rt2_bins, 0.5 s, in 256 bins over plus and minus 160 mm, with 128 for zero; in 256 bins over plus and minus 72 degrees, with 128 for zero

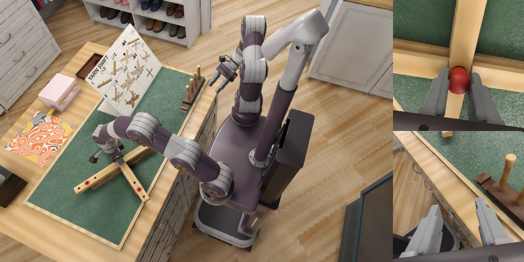R 257 -310 151, 40 71 -58, 87 -50 -1, 46. L 528 194 95, 0 0 -100, 86 -51 0, 28. Base. Camera -36 528 1214, 22 -46 -86, -92 -39 -3

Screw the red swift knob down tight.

0 128 128 128 128 128 128 130 128 128 128 128 128 57 138 128 128 128
